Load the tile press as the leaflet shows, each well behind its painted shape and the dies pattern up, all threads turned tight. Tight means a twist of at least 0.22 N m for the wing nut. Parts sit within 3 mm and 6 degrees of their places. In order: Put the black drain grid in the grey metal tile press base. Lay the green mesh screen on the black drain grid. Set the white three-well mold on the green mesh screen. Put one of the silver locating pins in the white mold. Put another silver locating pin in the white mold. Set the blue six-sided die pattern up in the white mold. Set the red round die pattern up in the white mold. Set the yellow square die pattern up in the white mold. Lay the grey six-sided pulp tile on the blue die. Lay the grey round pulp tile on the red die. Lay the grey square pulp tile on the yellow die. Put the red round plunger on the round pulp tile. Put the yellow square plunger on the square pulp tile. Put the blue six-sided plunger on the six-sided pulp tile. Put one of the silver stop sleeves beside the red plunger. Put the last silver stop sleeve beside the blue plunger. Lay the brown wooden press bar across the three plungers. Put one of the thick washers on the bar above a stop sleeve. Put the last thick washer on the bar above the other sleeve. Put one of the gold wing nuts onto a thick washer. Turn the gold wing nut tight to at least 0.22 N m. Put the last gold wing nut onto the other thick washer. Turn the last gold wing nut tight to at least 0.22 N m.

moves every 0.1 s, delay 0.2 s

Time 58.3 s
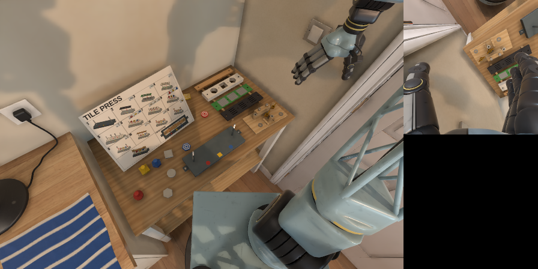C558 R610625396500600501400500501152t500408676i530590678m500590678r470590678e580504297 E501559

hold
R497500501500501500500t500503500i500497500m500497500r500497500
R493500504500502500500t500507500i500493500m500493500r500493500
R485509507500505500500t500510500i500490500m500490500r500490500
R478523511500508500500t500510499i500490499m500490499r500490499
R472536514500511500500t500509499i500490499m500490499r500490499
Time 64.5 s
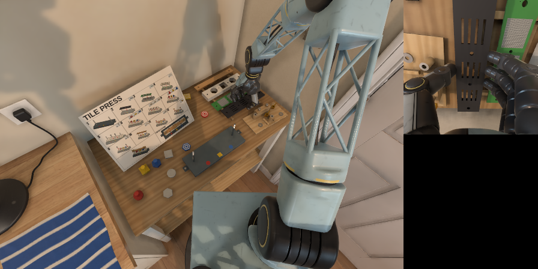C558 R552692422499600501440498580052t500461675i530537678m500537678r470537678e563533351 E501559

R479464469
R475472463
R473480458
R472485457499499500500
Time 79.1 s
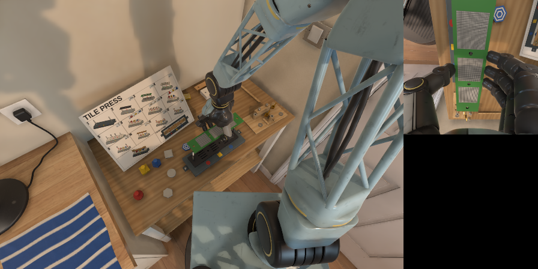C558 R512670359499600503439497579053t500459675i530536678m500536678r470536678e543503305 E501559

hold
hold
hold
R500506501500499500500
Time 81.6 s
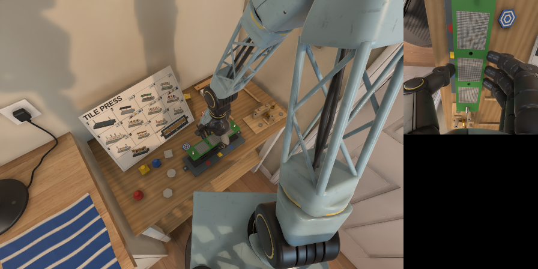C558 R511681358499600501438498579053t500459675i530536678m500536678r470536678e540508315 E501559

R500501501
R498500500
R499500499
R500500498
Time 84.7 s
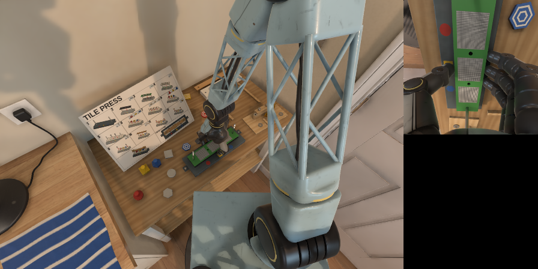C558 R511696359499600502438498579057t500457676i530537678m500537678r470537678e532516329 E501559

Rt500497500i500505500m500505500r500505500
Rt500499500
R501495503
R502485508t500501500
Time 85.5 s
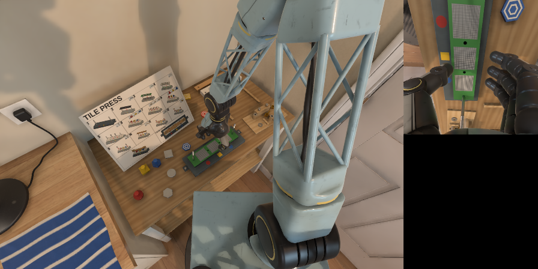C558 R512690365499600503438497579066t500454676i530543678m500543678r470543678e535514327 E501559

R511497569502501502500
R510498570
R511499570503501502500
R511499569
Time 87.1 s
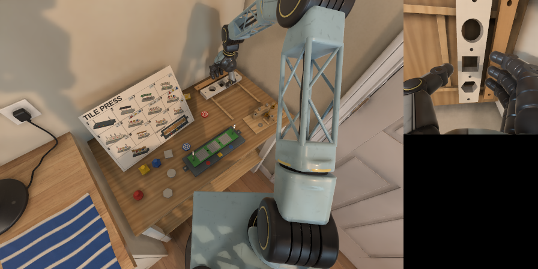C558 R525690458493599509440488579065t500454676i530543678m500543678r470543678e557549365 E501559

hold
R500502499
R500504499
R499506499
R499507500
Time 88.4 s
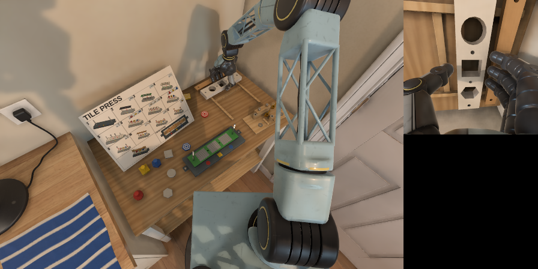C558 R525695458493599510440488579065t500454676i530543678m500543678r470543678e557552367 E501559

R500505500
R500503499
hold
hold
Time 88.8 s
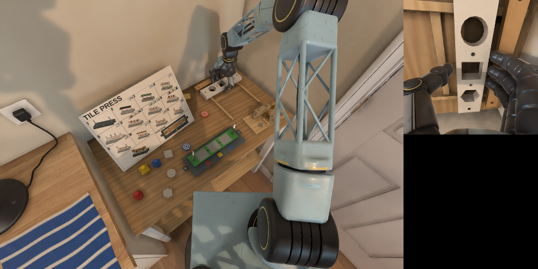C558 R525698459493599510440488579065t500454676i530543678m500543678r470543678e557553368 E501559

R500500500
hold
Rt500503500i500497500m500497500r500497500
Rt500506500i500494500m500494500r500493500
Rt500510500i500490500m500490500r500495500
Rt500505500i500495500m500495500r500499500
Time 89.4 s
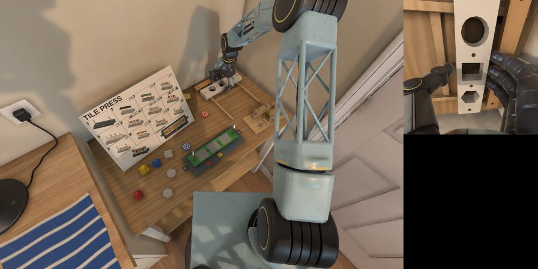C558 R525698458493599510440488579063t500455676i530542678m500542678r470542678e557553368 E501559

Rt500500501i500500501m500501500r500499500
Rt500507498i500497499m500497499r500496499
Rt500515497i500493499m500493499r500492499
Rt500521494i500489497m500489498r500489498
R499496497
R498488491t500521495i500488498m500488498r500488498
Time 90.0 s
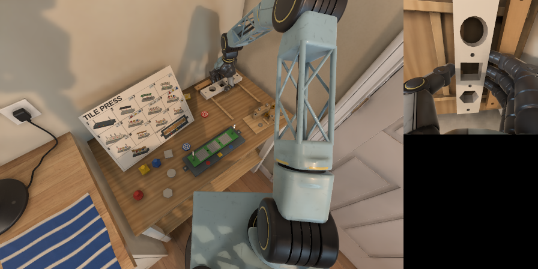C558 R525698458493599510440488579054t500461676i530538678m500538678r470537678e557553368 E501559

R497480479i500488498
R495477464
R493481452r500489498
R492483448
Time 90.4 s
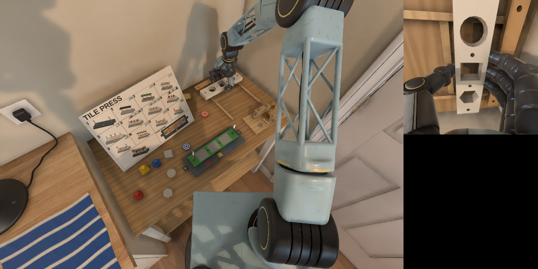C558 R524693453493599511440487579053t500461676i530537678m500537678r470537678e556549365 E501559

R493483448
R493483448
R492484448
R492484448
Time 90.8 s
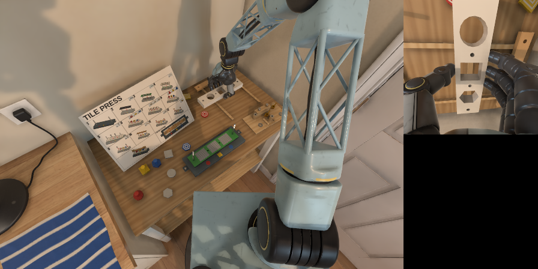C558 R521686429493599511440487579052t500461676i530537678m500537678r470536678e554531350 E501559

R493484448
R493483448
R492484448
R492484448
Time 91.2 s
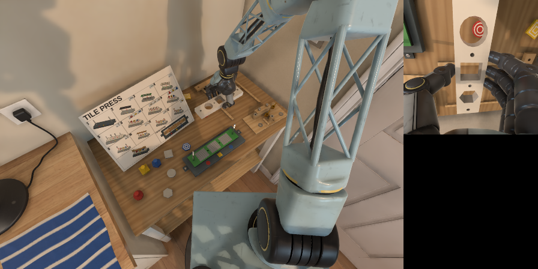C558 R519680411493599511440487579052t500461676i530537678m500537678r470536678e552522340 E501559

R492484448499499500500
R492484448
R492484448
R492485449
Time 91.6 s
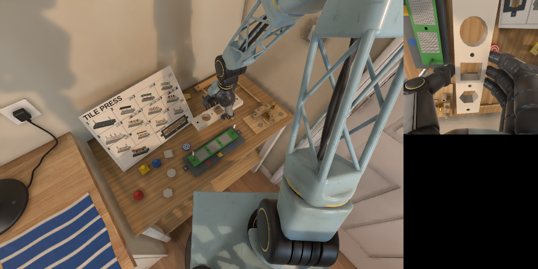C558 R515673387493599511439487578052t500461676i530537678m500537678r470536678e549509320 E501559

R493485449
R493486451
R494491458
R495501471
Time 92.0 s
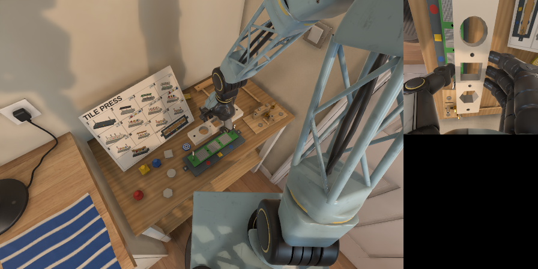C558 R513668369493599511439487579052t500461676i530537678m500537678r470536678e548504307 E501559

R498506485
R499505495
hold
R500499500
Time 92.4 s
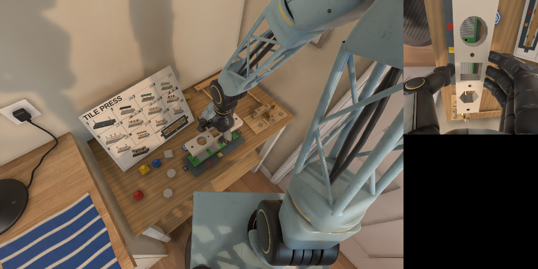C558 R512669358493599511439487579052t500461676i530537678m500537678r470536678e547501299 E501559

hold
R500500500
R500505500500499499500
R500511500
R501510501499499499500
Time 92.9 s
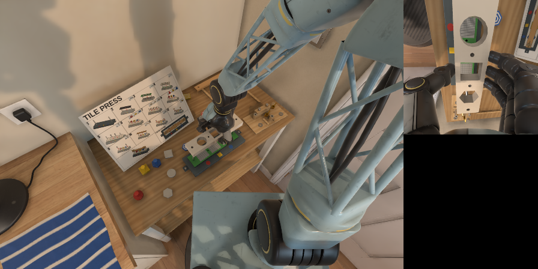C558 R512669358493599510439487579052t500461676i530537678m500537678r470536678e547501299 E501559

R502506501
R500501501
R498500499
R499500498
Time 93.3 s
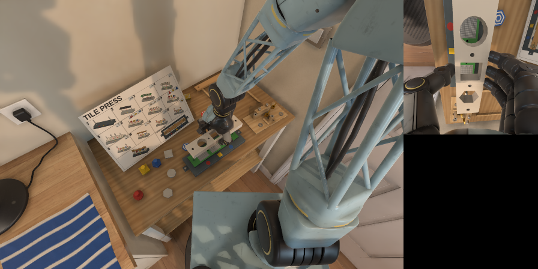C558 R512672358494599509438489578052t500461676i530537678m500537678r470536678e545502304 E501559

R501500497
R502500499
R502499501
R501501502
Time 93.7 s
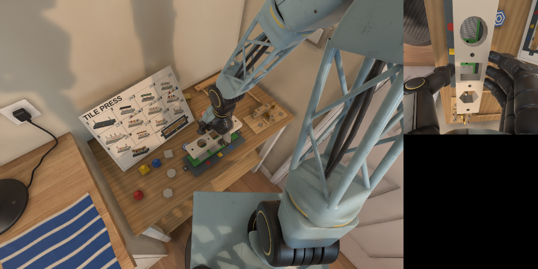C558 R512673358494599509438489578052t500461676i530537678m500537678r470536678e545502304 E501559

R499502500
hold
hold
hold
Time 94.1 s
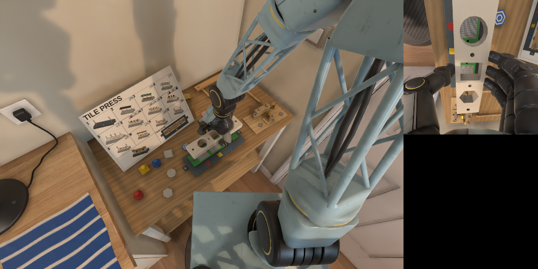C558 R512673358494599509438489578052t500461676i530537678m500537678r470537678e545503305 E501559

R500506500
R500513500
R500514500
R500510500
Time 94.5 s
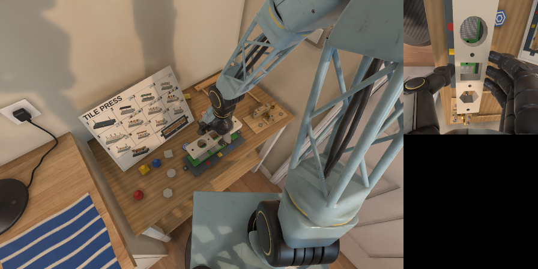C558 R512674358494599509438489578052t500461676i530537678m500537678r470537678e544503306 E501559

R501505500
R502503501
R500501501
R498500500
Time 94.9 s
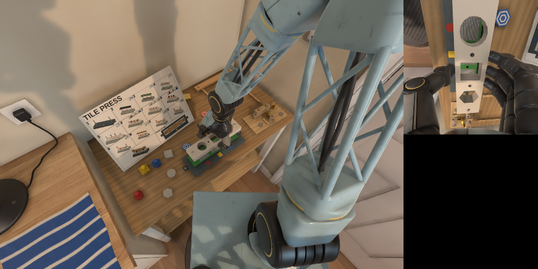C558 R512679358494599509438489578052t500461676i530537678m500537678r470537678e542505311 E501559

R499500499
R501499498
R502499499
R501500501
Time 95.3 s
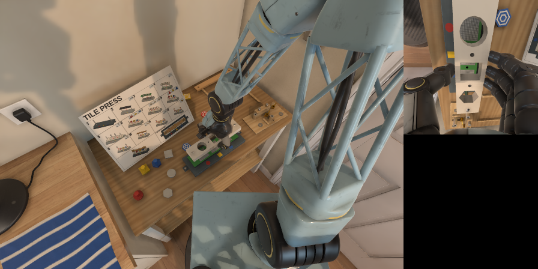C558 R512680358494599509438489578052t500461676i530537678m500537678r470536678e542505311 E501559

R500501501
R499502500
hold
hold
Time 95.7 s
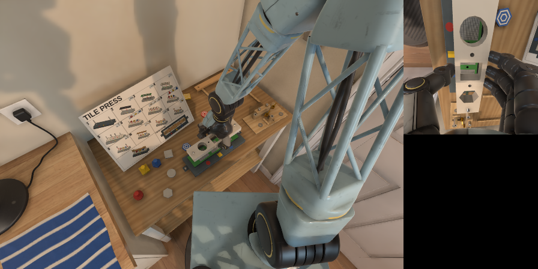C558 R512680358494599509438489578052t500461676i530537678m500537678r470536678e542506312 E501559

hold
R500510499
R500521499
R500528500
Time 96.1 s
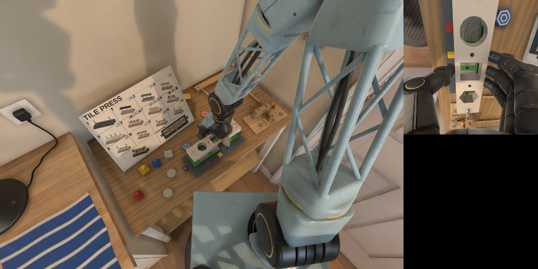C558 R512680358494599509438489578052t500461676i530537678m500537678r470536678e541506313 E501559

R501526500
R501518499
R500510500
R500503500
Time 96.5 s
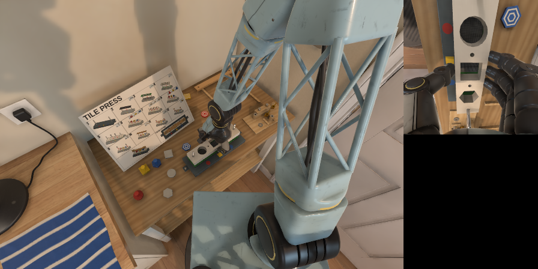C558 R512690358494599509438489578052t500461676i530537678m500537678r470536678e536511322 E501559

hold
hold
hold
R500500499t500517496i500494499m500490498r500494499
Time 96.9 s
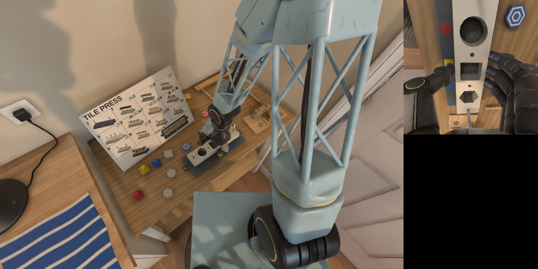C558 R512693358494599509438489578052t500461676i530537678m500537678r470536678e533513324 E501559

Rt500511500i500503502m500498501r500501501
Rt500488506i500529505m500513504r500530505
Rt500462505i500566493m500535504r500567493
Rt500449500i500577479m500550499r500578479
Ri500557476r500557476
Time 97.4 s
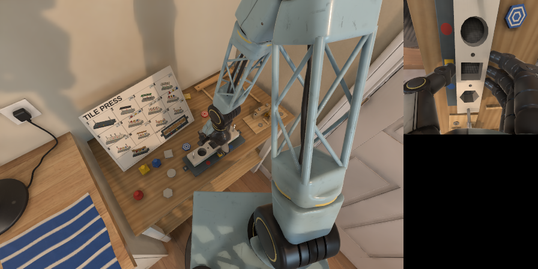C558 R512693358494599509438489578056t500461678i530544681m500540680r470543680e533513324 E501559

Rt500477494m500522495
Rt500488495i500511491r500511492
Rt500493497r500504496
R500499500t500498498m500499499
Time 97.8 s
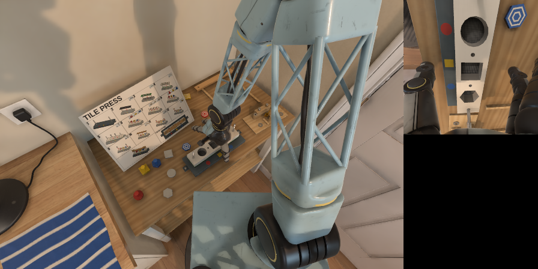C558 R512693358494599509438489578151t500413679i530620661m500588679r470621661e533513324 E501559

R500495500t500504499m500495500
R500491500t500508500m500492500
R501485500t500510500m500491500
R501480501t500510500m500490500
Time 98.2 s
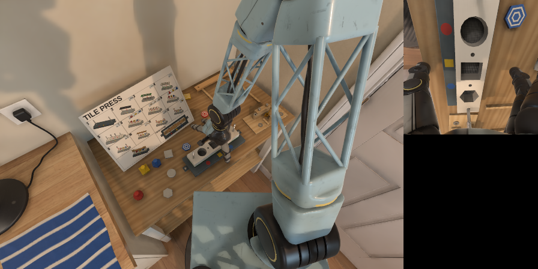C558 R512692358494599509438489578152t500410676i530625657m500588678r470620661e533513324 E501559

R504475504t500509500m500490500
R509473508t500507500m500489500
R515474513499500500500t500506500m500489500
R519478517t500506499m500489500
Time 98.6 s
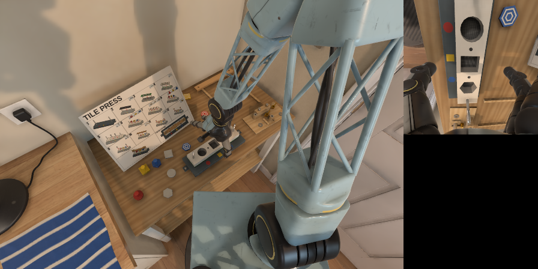C558 R512685359494599510438489578130t500422677i530625657m500575678r470619662e539508317 E501559

R523483521t500507499m500489500
R525487522499500500500t500507499m500489500
R526489523499501499500t500508500m500488500e521501502
R526491523498501499500t500508500m500488500e519502504
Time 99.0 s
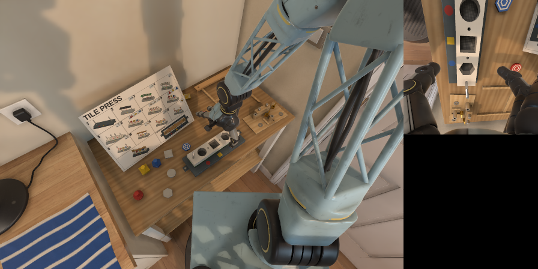C558 R520676365494599509438489578110t500429676i530625657m500562678r470619662e549505311 E501559

R527494524t500509500m500488495
R527496524499500499500t500509500m500488490
R528498524499500499500t500510500m500489486
R527499524t500510500m500490487
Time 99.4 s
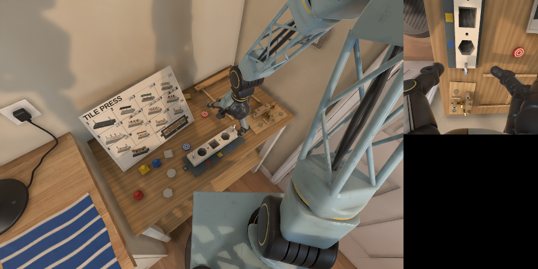C558 R531672376495600507439492579083t500439676i530625657m500545676r470619662e559506313 E501559

R528500524499501499500t500509499m500491491
R527502524t500510495m500490496
R527505523499500499500t500510490m500491499
R527507523499500499500t500511485m500490499
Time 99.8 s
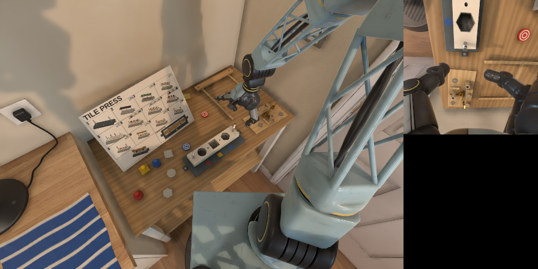C558 R541671385496600505439493579062t500448676i530625657m500533661r470619662e563508316 E501559

R527509523t500510486m500495500
R525510523500501499500t500510491m500495500
R526512522500501498500t500508496m500496500
R525513522t500507499
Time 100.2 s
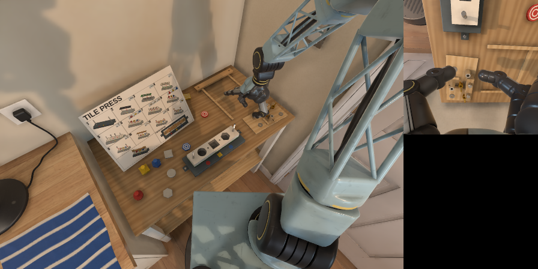C558 R552674394497600504439495579037t500462662i530625657m500523660r470619662e569512323 E501559

R524514521499500499500t500506500
R523513520t500506501
R520513517t500505500
R517513514500500499500t500505500
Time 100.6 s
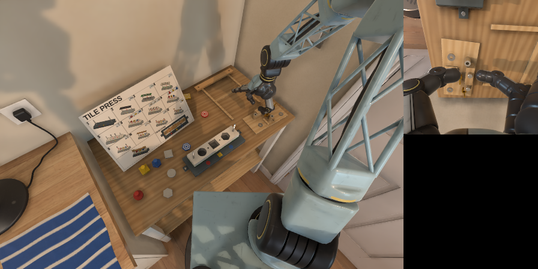C558 R562679403498600502439497580025t500471657i530625657m500519660r470619662e574518331 E501559

R512512511t500505500
R508512508t500501499m500498499
R504510503t500503498i500496504m500494497r500503498
R502508501t500502500i500499500m500500501r500505495
